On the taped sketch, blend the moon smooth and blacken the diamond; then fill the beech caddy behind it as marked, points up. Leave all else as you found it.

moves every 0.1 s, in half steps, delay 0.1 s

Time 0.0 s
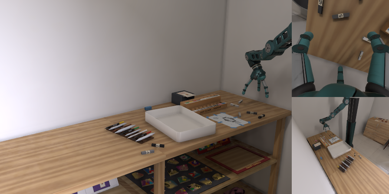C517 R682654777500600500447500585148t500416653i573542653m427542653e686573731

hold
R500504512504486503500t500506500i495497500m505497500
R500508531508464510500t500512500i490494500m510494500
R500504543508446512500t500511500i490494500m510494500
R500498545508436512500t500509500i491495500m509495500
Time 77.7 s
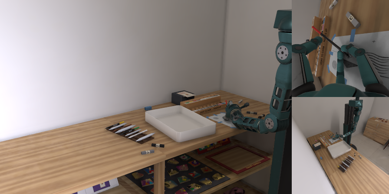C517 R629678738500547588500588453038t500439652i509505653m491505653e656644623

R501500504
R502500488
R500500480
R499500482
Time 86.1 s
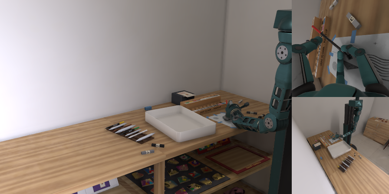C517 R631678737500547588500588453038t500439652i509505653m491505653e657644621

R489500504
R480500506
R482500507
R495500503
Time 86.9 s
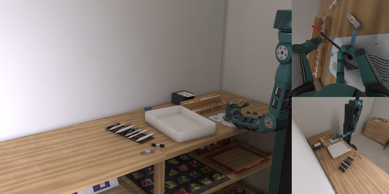C517 R631678738500547588500588453038t500439652i509505653m491505653e656644622

R489500504
R480500506
R482500507
R496500501
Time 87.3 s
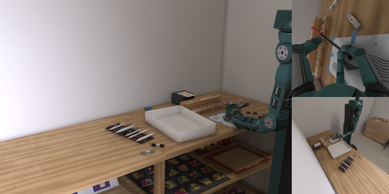C517 R629678739500547588500588453038t500439652i509505653m491505653e655644624

R511500496
R519500496
R519500496
R504500501
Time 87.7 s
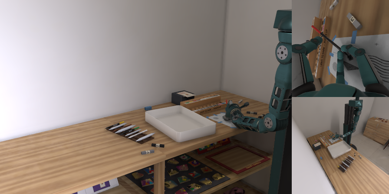C517 R631678738500547588500588453038t500439652i509505653m491505653e656644622

R487500504
R480500506
R482500507
R497500504
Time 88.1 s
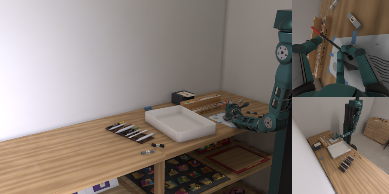C517 R629678739500547588500588453038t500439652i509505653m491505653e655644624

R511500496
R520500494
R519500496
R504500501
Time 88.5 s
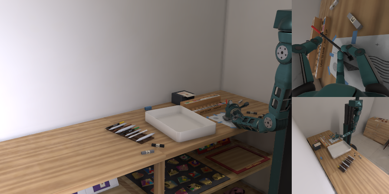C517 R631678738500547588500588453038t500439652i509505653m491505653e656644622

R487500506
R482500507
R485500503
hold
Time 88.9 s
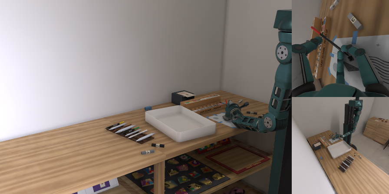C517 R629678739500547588500588453038t500439652i509505653m491505653e655644624

R498500500
hold
hold
R499500496
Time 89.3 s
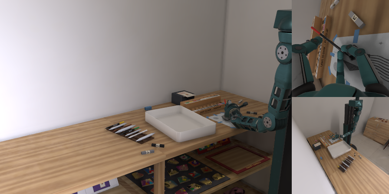C517 R628678739500547588500588453038t500439652i509505653m491505653e655644624

R498500489
R497500483
R497500483
R506500489
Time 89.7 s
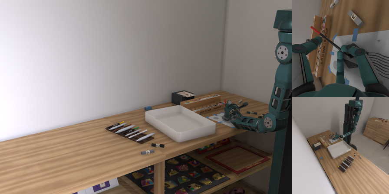C517 R628678737500547588500588453038t500439652i509505653m491505653e656644622

R515502495
R519502496
R517500495
R507498503
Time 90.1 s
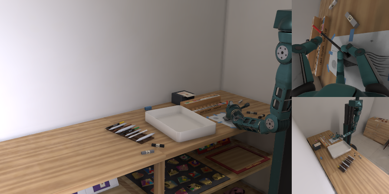C517 R631678735500547588500588453038t500439652i509505653m491505653e657644619

R499500514
R500500520
R503500519
R494500509
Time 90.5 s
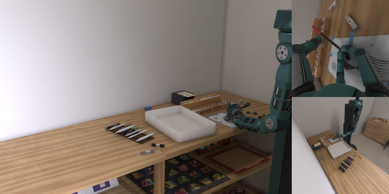C517 R632678738500547588500588453038t500439652i509505653m491505653e656644622

R485500503
R481500504
R482500507
R492500499
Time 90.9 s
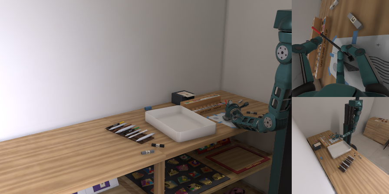C517 R629678740500547588500588453038t500439652i509505653m491505653e655644625

R501500486
R500500480
R498500479
R504500489
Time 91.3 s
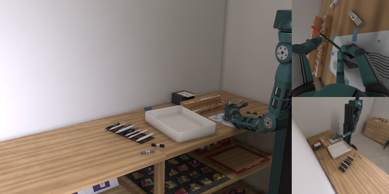C517 R628678737500547588500588453038t500439652i509505653m491505653e656644622

R513502496
R519502496
R520500494
R509498504
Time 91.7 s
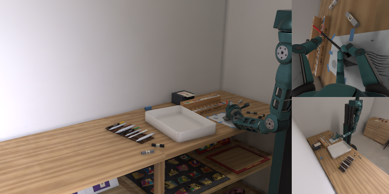C517 R631678735500547588500588453038t500439652i509505653m491505653e657644619

R501498515
R498500520
R501502518
R496500511
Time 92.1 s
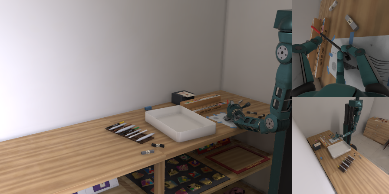C517 R631678738500547588500588453038t500439652i509505653m491505653e656644622

R487498504
R481500503
R481500504
R494500499
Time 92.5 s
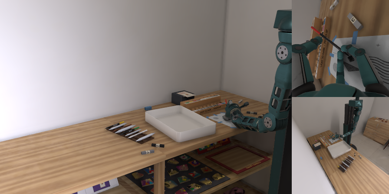C517 R629678739500547588500588453038t500439652i509505653m491505653e655644624

R506500491
R508498489
R501492494
R498488498
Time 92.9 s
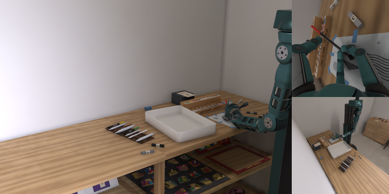C517 R629678738500547588500588453038t500439652i509505653m491505653e656644622

R498486498
R500490498
R500494500
hold
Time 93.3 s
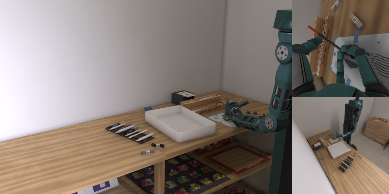C517 R629675738500547588500588453038t500439652i509505653m491505653e656644622

hold
R500500500
hold
R500494500500500502500
R497470504500502508500
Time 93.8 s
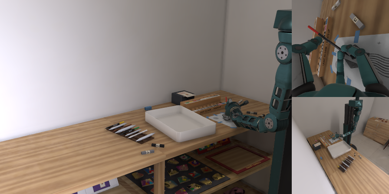C517 R629675738500547588499588453038t500439652i509505653m491505653e656644621

R492446511501504518500
R479444523499510538500
R469454533497516557500
R462466538494520566500
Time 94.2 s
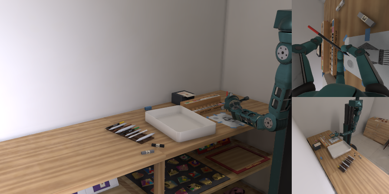C517 R625664742493547588472584453038t500439652i509505653m491505653e654644625

R461474535491520568500
R459478533487520567500
R459476531484522564500
R457472533480522563500
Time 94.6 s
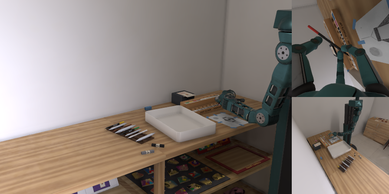C517 R616658750483548586429554456038t500439652i509505653m491505653e647641636

R455468532478522563500
R453462534476522565500
R453458534476522563500
R453456534476522561500
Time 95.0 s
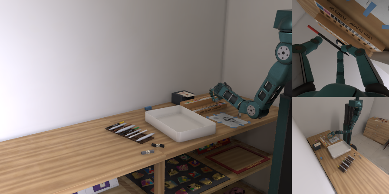C517 R605650757473551582407506465038t500439652i509505653m491505653e639634648

R453456534474524562500
R455458534474524562500
R455462532476522561500
R458464531476522563500
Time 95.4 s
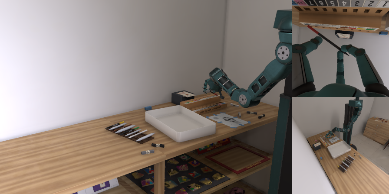C517 R595641765463550578411458485038t500439652i509505653m491505653e632624662

R458466531476520565500
R458468529477518565500
R460468527476518563500
R465466526474518562500
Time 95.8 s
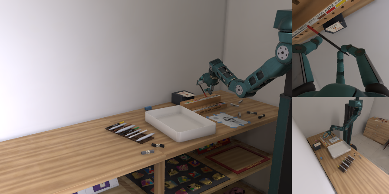C517 R585634771452543576441420507038t500439652i509505653m491505653e631615672

R469468523476516561500
R478488518480514551500
R487506514483510537500
R493520507490504520500
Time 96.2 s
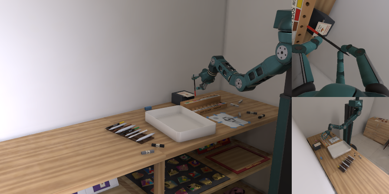C517 R580631775445535576477406526038t500439652i509505653m491505653e633610677

R498526502
R500520498
hold
hold
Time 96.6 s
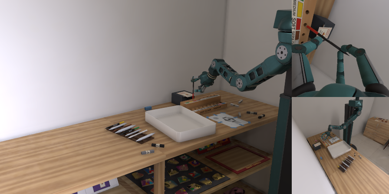C517 R580635776445534576479406527038t500439652i509505653m491505653e633610677

hold
R500502500
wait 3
R502502498502502502500
R502506498504502503500
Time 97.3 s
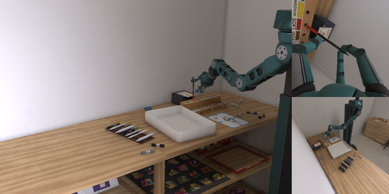C517 R580635776445534576480406527038t500439652i509505653m491505653e633611676

R500512500
R500512500
R500514500
R500518500
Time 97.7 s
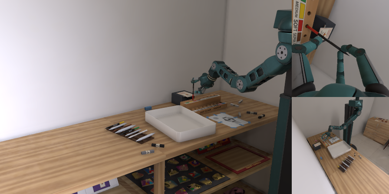C517 R580637776445532577481405526038t500439652i509505653m491505653e634612676

R500528500
R500540498
R500542498
R500538500
